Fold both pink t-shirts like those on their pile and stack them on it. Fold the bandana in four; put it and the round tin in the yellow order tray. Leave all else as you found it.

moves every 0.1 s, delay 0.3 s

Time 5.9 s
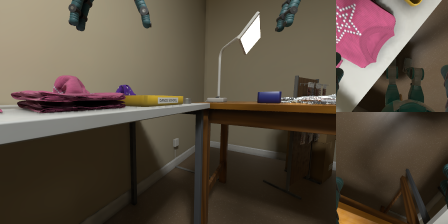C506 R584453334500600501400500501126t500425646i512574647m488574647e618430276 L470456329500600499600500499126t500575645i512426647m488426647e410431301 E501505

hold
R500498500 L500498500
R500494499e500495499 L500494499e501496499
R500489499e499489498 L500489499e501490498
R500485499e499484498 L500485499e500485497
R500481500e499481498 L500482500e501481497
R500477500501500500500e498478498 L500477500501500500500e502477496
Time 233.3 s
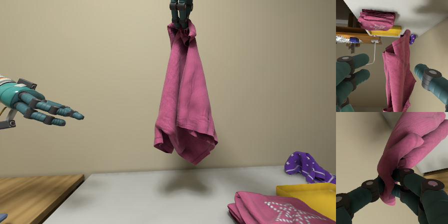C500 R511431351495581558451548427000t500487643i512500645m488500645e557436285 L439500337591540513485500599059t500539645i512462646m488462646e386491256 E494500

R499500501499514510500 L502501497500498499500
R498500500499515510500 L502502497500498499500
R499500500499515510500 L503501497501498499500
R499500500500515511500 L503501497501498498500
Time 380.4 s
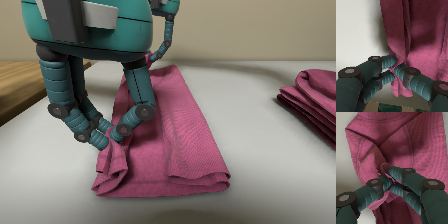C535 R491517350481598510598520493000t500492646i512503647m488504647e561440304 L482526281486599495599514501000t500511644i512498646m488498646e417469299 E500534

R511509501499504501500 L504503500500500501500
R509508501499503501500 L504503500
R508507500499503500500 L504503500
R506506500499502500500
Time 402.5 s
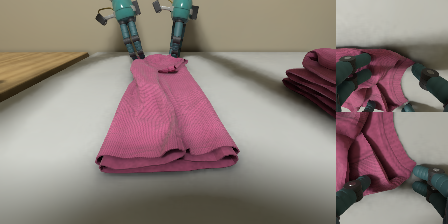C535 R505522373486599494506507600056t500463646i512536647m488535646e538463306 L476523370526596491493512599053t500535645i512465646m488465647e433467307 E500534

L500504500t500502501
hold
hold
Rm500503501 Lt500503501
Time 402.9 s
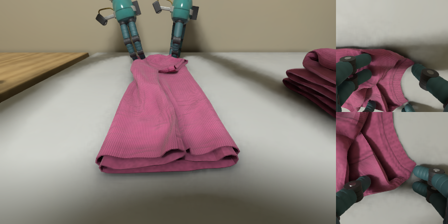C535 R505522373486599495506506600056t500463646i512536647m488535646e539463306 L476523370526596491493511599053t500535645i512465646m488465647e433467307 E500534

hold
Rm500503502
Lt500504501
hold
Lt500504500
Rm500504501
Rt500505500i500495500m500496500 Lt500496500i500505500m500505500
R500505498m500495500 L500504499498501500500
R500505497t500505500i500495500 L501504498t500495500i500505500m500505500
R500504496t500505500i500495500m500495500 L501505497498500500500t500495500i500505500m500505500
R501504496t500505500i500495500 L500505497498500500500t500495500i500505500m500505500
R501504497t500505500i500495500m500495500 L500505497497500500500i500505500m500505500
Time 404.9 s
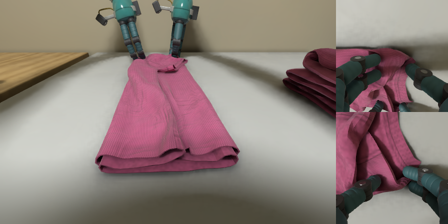C535 R505522372486599495506506600031t500477646i512521647m488530646e545467307 L476523369526596487495515599030t500526645i512478647m488479647e434467307 E500534

R501504497t500506500i500494500m500496501 L500505497t500496501i500506500m500505500
R501504497t500506500i500494500m500496501 L500505497498501500500t500495500i500506500m500506500
R501505497t500506500i500494500m500496501 L500505497497501500500t500495500i500506500m500506500
Rt500506499i500494499m500495500 L500504497t500495500i500506500m500506500
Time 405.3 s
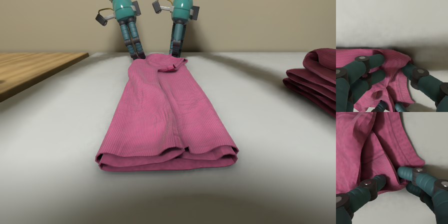C535 R505522371486599495506506600019t500484646i512515647m488526646e547469308 L476523368527595486495516599021t500522645i512483647m488485647e434467307 E500534

R501505498t500507499i500494499m500495500 L500504498498500501500t500495500i500506499m500506499
R500505497t500506499i500494499m500495500 Lt500495500i500506499m500506499
Rt500506500i500495500 L500505499498500500500t500495500i500506500m500506500
R501504498t500501499i500494499m500496500 L500505498t500495500i500501500m500505500
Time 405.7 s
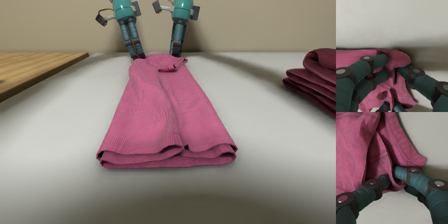C535 R505522370486599495506506600009t500490646i512508647m488523646e549470308 L476523367527595483496518598010t500516645i512488647m488491647e435467307 E500534

R501505498i500498499m500496500 Lt500494500m500505500
Rt500500499m500495500 L500505499t500494499
Lt500493497i500506498m500507497
Rm500496500 L499504499t500482491i500516494m500516492
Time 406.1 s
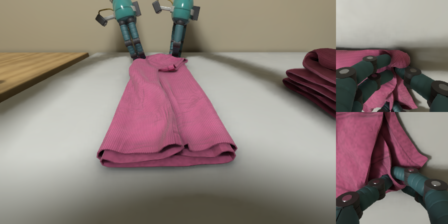C535 R505522370486599494506507600003t500493647i512506648m488519646e550470308 L476523366526595482496520598002t500513646i512491647m488495647e436467307 E500534

R500505499m500496501 Lt500473483i500524489m500524486
L500505500t500471481i500524487m500525484
Rm500496500 Lt500472482i500522488m500525485
Rm500495500
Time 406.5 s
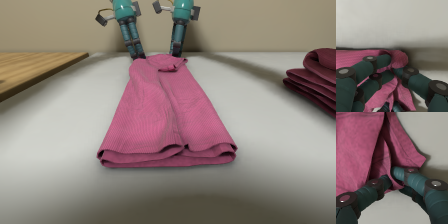C535 R505522369485599494506507600001t500492646i512506647m488515646e550471308 L476523366526595481496520598000t500510646i512492646m488497648e435467307 E500534

Rm500495500
Rm500495500
Rm500495500
Rm500494500
Rm500494500
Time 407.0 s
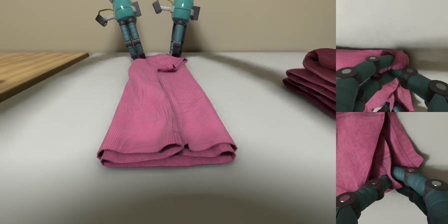C535 R505522369486599494506506600000t500492646i512506647m488511647e550471308 L476524366526595481496520598000t500508645i512495646m488498647e436467307 E500534

Rm500494499
Rm500493499
Rm500493499
Ri500498499m500498499
Rt500514494i500490496m500490495
Rt500524486i500482491m500481490
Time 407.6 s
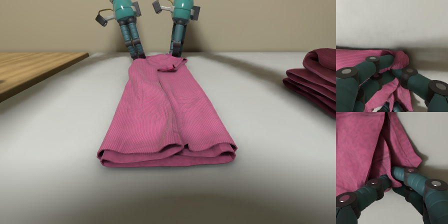C535 R505522369486599494506506600000t500491646i512506647m488507648e550471308 L476524366526595481496520598000t500508645i512495646m488498647e436467307 E500534

Rt500531480i500476486m500475486
Ri500477487m500476487
Rt500529481
hold
R501503500 L499503500
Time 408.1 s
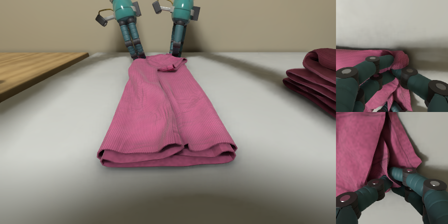C535 R505523369485599494506507600000t500493645i512503646m488506647e550471308 L476524366526595481496520598000t500508645i512495646m488498647e436467307 E500534

R501500500 L499500500
R501496499 L499496500
R500491499 L500491499
R500488499t500524486i500483491m500480490 L500488499502500500500t500475485i500519490m500522487
R500487498502500501500t500518490i500487493m500485493 L500487498505500500500t500480489i500515493m500518490
R500487497503500501500t500514493i500491496m500488495 L500487497508499500500t500486493i500510495m500513493
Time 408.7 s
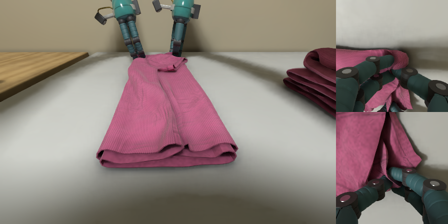C535 R506521369486599494506507600000t500493645i512503646m488506647e550470308 L476522366526595481496521598000t500508645i512495645m488498647e435466307 E500534

R501487496503500501500 L500486496510499499500t500488494i500509496m500512494
R500487496503500501500 L500486496511499499500
R500488496503500500500i500490495 L500487495511499500500
R501489497503500500500 L500489496510499500500t500487494
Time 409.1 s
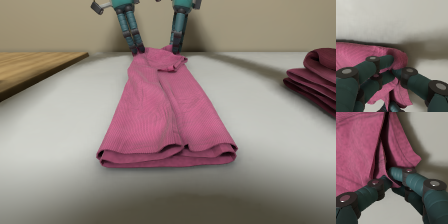C535 R506515368485599497506504600000t500493645i512503646m488506647e554470308 L476516365526596490495512599000t500508645i512495646m488497647e427465306 E500534

R501492497502500501500 L500492496507500499500
R501496498 L500496498504500499500
R500499499500500500500
L500500500
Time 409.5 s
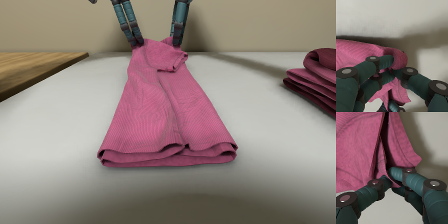C535 R506510367484599502506499600000t500493645i512503646m488506647e559470308 L476511363526596506494496600000t500509645i512495646m488497647e415464303 E500534

hold
hold
R500494498501500500500 L501494498501500500500
R499488497503500500500 L502488497
R500486496 L501485496502500500500
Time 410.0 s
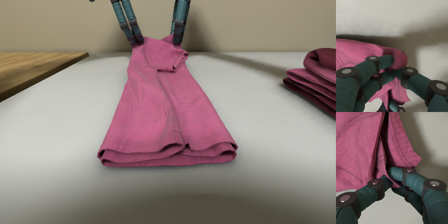C535 R506509366484599502506499600000t500493645i512503646m488506647e560470308 L476510363527596508494494600000t500509645i512495646m488497647e413463302 E500534

R501486495502500500500 L501486495502500501500
R501483494502500500500 L500484494502500501500
R501481493502500500500 L501480493502501500500
R501478492502501500500 L501477492503501500500
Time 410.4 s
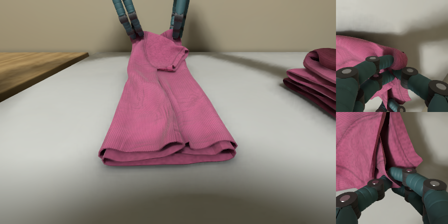C535 R506505365484599505506496600000t500493645i512503646m488506647e562470308 L477506362527596510494492599000t500509645i512495646m488497647e412462302 E500534

R501475490503501501500e510489501 L501476491503500500500
R501473489504500501500e515483500 L501473490503500500500
R502472488504500500500e516477500 L501472488503501500500
R502472487503501500500e515476499 L501472487504501501500
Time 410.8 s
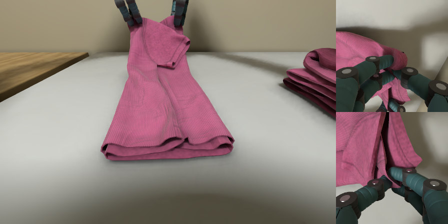C535 R506497362484598509506492600000t500493645i512503646m488506647e565468308 L477498359526596513494488599000t500509645i512495646m488497647e410458301 E500534

R501472486503501500500e512480498 L501472487504501501500
R501472485504501501500e513479497 L502471487504501500500
R501473485505501501500e513478497 L501472486504501500500
R502473484505501500500e512476496 L501473485505501500500
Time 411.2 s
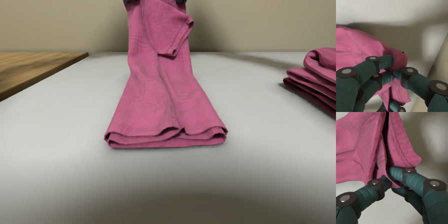C535 R507485357483597515507486599000t500493645i512503646m488506647e572459308 L478486354525595518495483598000t500509645i512495646m488497647e407452300 E500534

R502473483504500500500e511477495 L502473484505501500500
R501472483504501501500e509480495 L501472483505501501500
R501474483504501500500e509480494 L501474483504501501500
R502473482505501500500e509476493 L501473483505501500500
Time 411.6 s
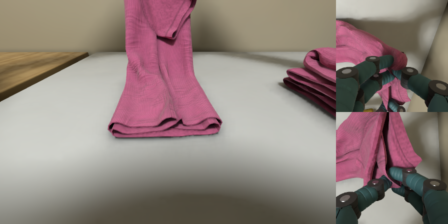C535 R507473350483596522509479597000t500493645i512503646m488506647e577449307 L478474348526594524497476597000t500509645i512495646m488497647e405446298 E500534

R502474482505501500500e508479494 L501473483505501500500
R501474482505501500500e507479492 L502474483505501500500
R501474482504501500500e506476491 L502474483504501500500
R501474481504501501500e505477491 L501474482504502500500
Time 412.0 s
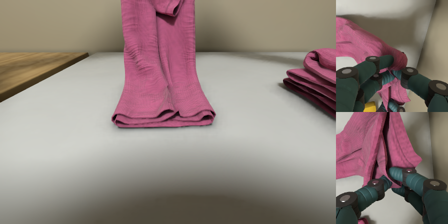C535 R508461343482594529510472595000t500493645i512503646m488506647e581440304 L479462341525592531498468595000t500509645i512495646m488497647e403440296 E500534

R501474481504501500500e504479491 L501474482505502500500
R501474481505502500500e505475488 L501474482505501501500
R501475481504502500500e504476488 L501475482504501501500
R502476482504501500500e501480490 L501476483504502500500
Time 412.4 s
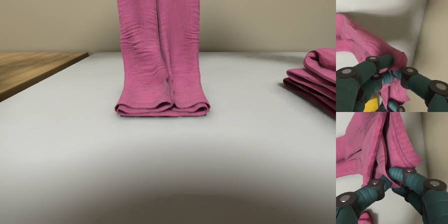C535 R508449335482591536512465593000t500493645i512503646m488506647e584430301 L480450333526589537500461592000t500509645i512495646m488497647e402434294 E500534

R501479483504501500500e502481489 L501478484504501500500
R501481485503501500500e503479487 L501481486503501500500
R501482486503501500500e502482489 L501483486503501500500e499485492
R500485488503501500500 L501485488503501500500e495484489
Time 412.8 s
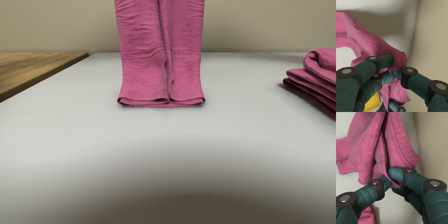C535 R509438327483589543514459590000t500493645i512503646m488506647e585420296 L480439326526586543502455589000t500509645i512495646m488497647e403428291 E500534

R500488490502501500500 L500488490502501500500e498488492
R501490492 L500490493502501500500e500493496
R501493494501500500500 L500492495e500495497
R500496496 L500496497
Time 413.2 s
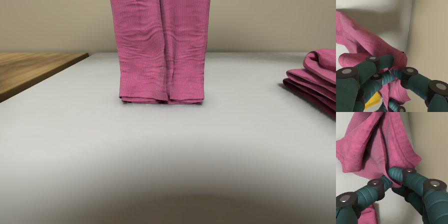C535 R510431321484586548516454588000t500493645i512503646m488506647e586413291 L481432320526584547504450587000t500509645i512495646m488497647e402421288 E500534

L500499499
hold
hold
hold
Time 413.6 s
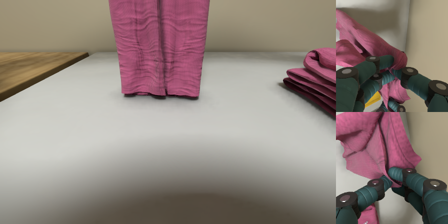C535 R510427318484586549516453587000t500493645i512503646m488506647e586411290 L481428318527583548504449586000t500509645i512495646m488497647e402419287 E500534

R500499500 L500499500
R500493499501500500500e498498502 L500493499501500500500e502497501
R500484498e496494503 L500484498e503490500
R500477497501500500500e494488502 L500476497501500500500e503483498
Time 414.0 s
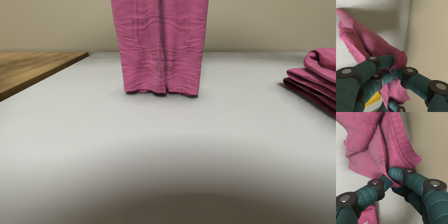C535 R510427318484586549516453587000t500493645i512503646m488506647e586411290 L481428318527583548504449586000t500509645i512495646m488497647e402419287 E500534

R500472497501500500500e493484500 L500472497501500500500e504479496
R500473498501500500500e495482498 L500473498e503478494
R500479499501501500500e498482496 L500479498501500500500e500479493
R500480499e499481493 L501480499e498477490
